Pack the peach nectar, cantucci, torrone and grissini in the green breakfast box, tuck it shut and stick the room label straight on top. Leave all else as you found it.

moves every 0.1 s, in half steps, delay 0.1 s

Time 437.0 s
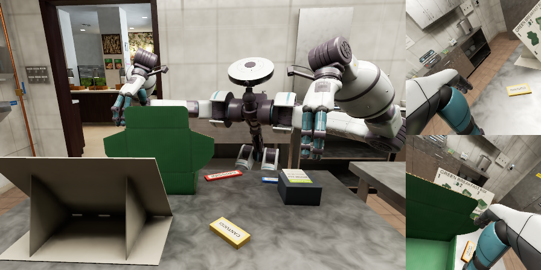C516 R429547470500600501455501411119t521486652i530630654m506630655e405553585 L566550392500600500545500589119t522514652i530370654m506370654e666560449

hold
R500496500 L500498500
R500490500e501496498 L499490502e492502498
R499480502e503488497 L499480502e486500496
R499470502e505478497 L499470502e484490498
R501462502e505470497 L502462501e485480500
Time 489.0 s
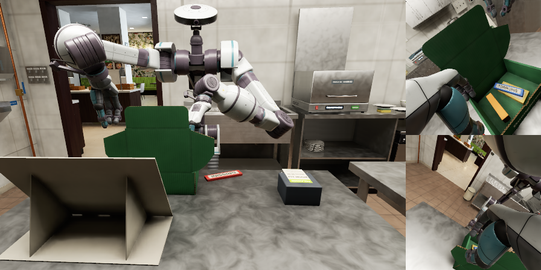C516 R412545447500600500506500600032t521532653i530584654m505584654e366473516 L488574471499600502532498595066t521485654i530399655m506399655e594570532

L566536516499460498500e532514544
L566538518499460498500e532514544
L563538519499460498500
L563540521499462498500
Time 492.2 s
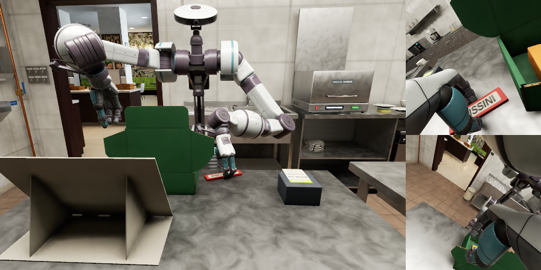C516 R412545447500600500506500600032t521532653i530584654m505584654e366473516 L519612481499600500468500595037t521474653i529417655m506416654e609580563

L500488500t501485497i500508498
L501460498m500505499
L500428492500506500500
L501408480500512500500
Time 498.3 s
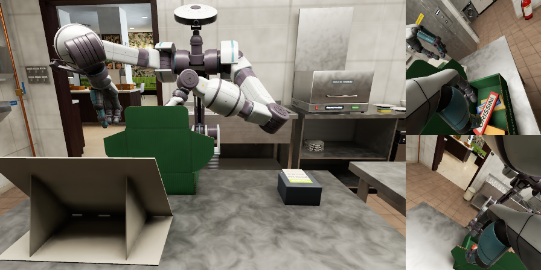C516 R412545447500600500506500600032t521532653i530584654m505584654e366473516 L461569476514598486591493540032t522468653i530416655m506416654e580557513

L517470515502542501500
L518470511502542501500
L520470510502540501500
L520474510502540499500
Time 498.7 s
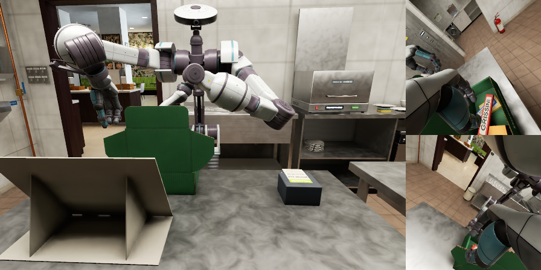C516 R412545447500600500506500600032t521532653i530584654m505584654e366473516 L464562479509598483599493512032t522468653i530416655m506416654e586552511

L523474506502540499500
L524472504502542499500
L524472502502542501500
L524474502502540501500
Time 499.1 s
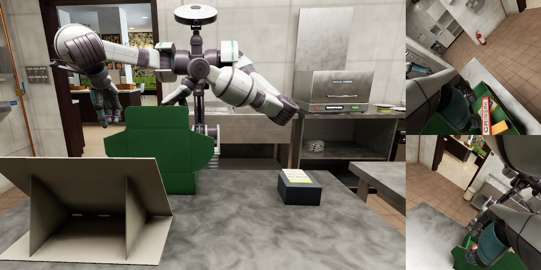C516 R412545447500600500506500600032t521532653i530584654m505584654e366473516 L468557481504598481598493484032t522468653i530416655m506416654e589547510

L527474501502540499500
L527474501502540499500
L528474497502542499500
L528476495502542499500
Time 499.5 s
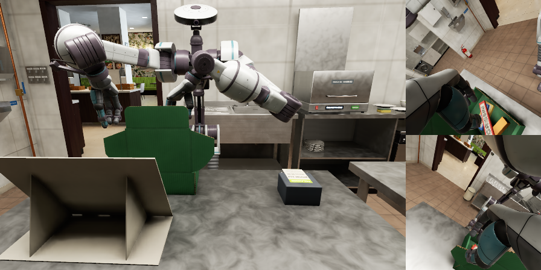C516 R412545447500600500506500600032t521532653i530584654m505584654e366473516 L473551481499598481590493457032t522468653i530416655m506416654e591543508

L529476493502540499500
L530478489503540497500
L531478484503540497500
L531482477503542497500
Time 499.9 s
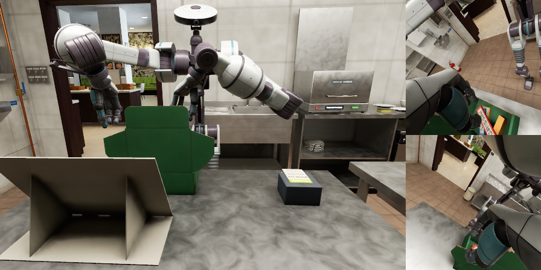C516 R412545447500600500506500600032t521532653i530584654m505584654e366473516 L479546480494598483574493433031t522468653i530416655m506416654e591539506

L531486471503540497500e487468478
L531488463505540495500e497444474
L532490457506540493500e504422470
L534492449506540493500e502410469
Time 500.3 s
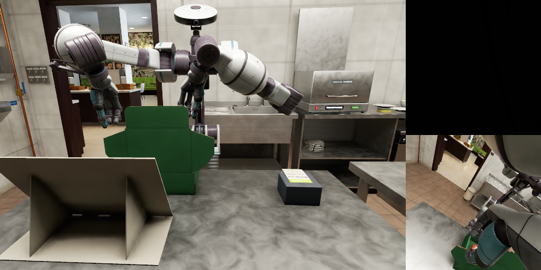C516 R412545447500600500506500600032t521532653i530584654m505584654e365473516 L485543475491599487552494415031t522468653i530416655m506416654e590532502

L534496443506540493500e496410470
L534498435506540493500e486410469
L534502426505540491500e473412468
L534508420505538489500e461416469
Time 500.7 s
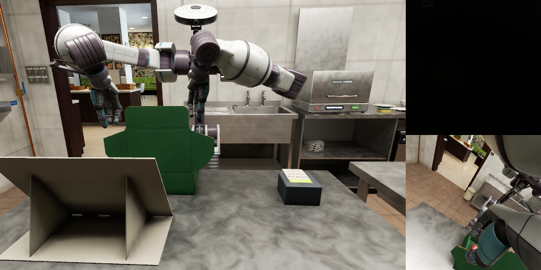C516 R412545447500600500506500600032t521532653i530584654m505584654e366473516 L492542464491599494526496404031t522468653i530416655m506416654e589514496

L531510415505534489500e453416469
L525508422505530489500e447424473
L523510432503524490500e450440478
L514508454500516492500e462460486
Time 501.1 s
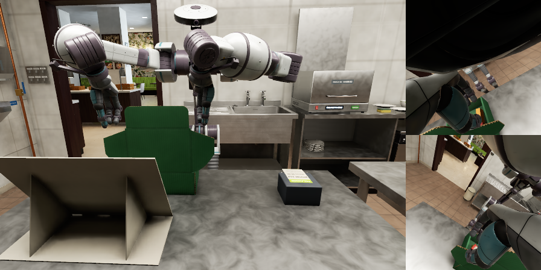C516 R412545447500600500506500600032t521532653i530584654m505584654e365473516 L498544448497600500502500400031t522468653i530416655m506416654e580498490

L506504477
hold
L500500500
hold
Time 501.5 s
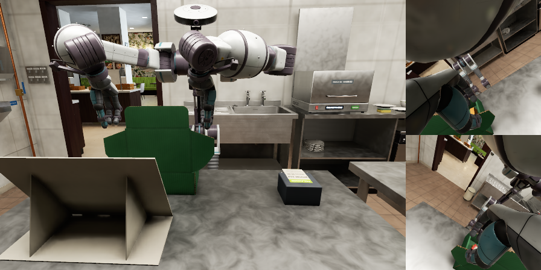C516 R412545447500600500506500600032t521532653i530584654m505584654e365473516 L500545442500600501494501400031t522468653i530416655m506416654e575493488

R500504500 L500504500
R500520500 L496520501e500494500
R502538501 L491538502e498486499
R502546501 L491546502e496482499
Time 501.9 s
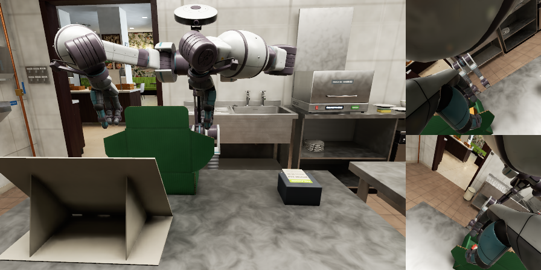C516 R412546447500600500506501600032t521532653i530584654m505584654e365474515 L500546442500600500495500400031t522468653i530416655m506416654e575493488

R502544501t500501500m500499500 L496544501t500499500i500502500m500501500e496482499
R500540500t500504500i500497500m500495500 L498540499t500495500i500506500m500504500e496480499
R502540501 L500540500e496484499
R500540500t500504500i500497500m500495500 L499542502t500496500i500506500m500504500e496498499
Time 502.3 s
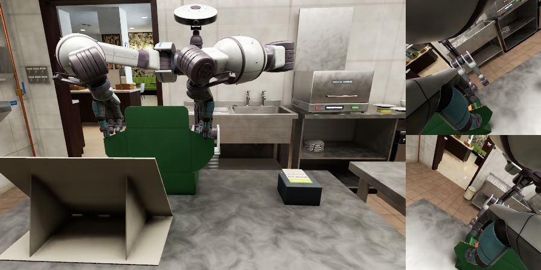C516 R412555448500600500506500600030t521533653i530584654m505583654e366478515 L499555442500600500495500400028t522467653i530418655m506418654e574489488

R500536500t500503500i500497500m500495500 L502538501t500496500i500506500m500504500e498508499
R500524500t500503500i500497500m500495500 L501524498t500496500i500506500m500504500e499510502
Rt500503500i500497500m500495500 Lt500496500i500506500m500504500
R500500500t500503500i500497500m500495500 L500500500t499496500i500506499m500504500
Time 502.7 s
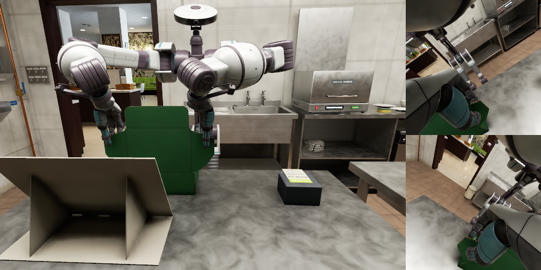C516 R412562448500600500506500600020t522538653i530580654m505576654e366481514 L499563443500600501495501400016t522461653i530426655m506423654e573490488

Rt500503500i500497500m500495500 Lt499496500i500506499m500504500
Rt500503500i500497500m500495500 Lt500496500i500506500m500504500
Rt499504500i500497500m500495500 Lt500495500m500504500
Ri500497500m500495500 Lt500495500m500504500
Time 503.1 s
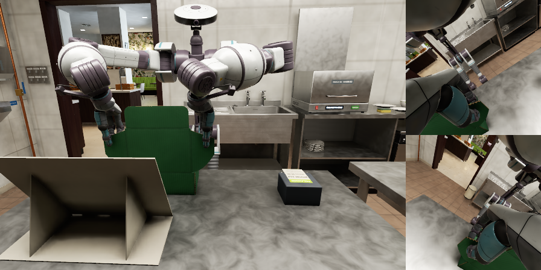C516 R412562448500600500506500600011t522541653i530576654m505570655e366481514 L499563443500600500495500400006t521456653i530433655m506428654e573490488

Rt500504500i500496500m500496500 Lt500500499i500501499m500504500
Rt500504500 Lt500501499m500504500
Rt500499500i500496500m500500499 Lt500498499i500503499m500499500
Ri500496500 Lt501491498i500506498m500500499
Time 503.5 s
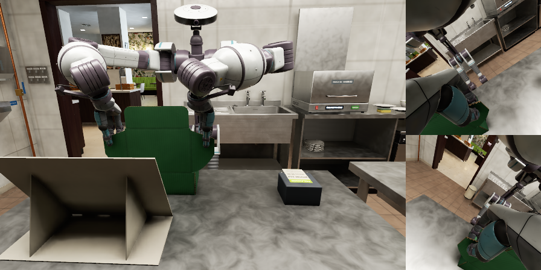C516 R412562448500600500506500600004t521545653i530572654m505566655e366481514 L499563443500600500495500400002t521455653i530434655m506433654e573490488

Lt501485496i500510497m500502498
R499500502500506500500i500496500 L499500502500496500500t502482495i499512496m500504498
R500500506500514500500i500496500 L500500508500486500500
R503500513501526498500t500503500i500499500 L500500515498476501500i499512495
